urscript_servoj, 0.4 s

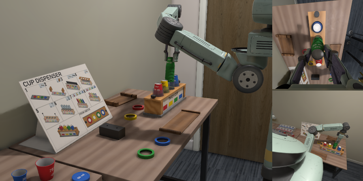R joints -9 117 82 84 65 106 16, 643 -298 258, 1 10 -99, -100 9 0, 39. Torso joints 617. Base. Camera 125 1189 507, 42 -87 -26, -90 -44 -1
servoj([-0.1607, 2.0437, 1.4226, 1.4734, 1.1407, 1.8474, 0.2773])
rq_move(171)
set_torso([0.617])
set_base([0.000, 0.000, 0.0000])

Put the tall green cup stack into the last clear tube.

servoj([-0.1544, 2.0367, 1.4343, 1.4810, 1.1488, 1.8408, 0.2709])
rq_move(174)
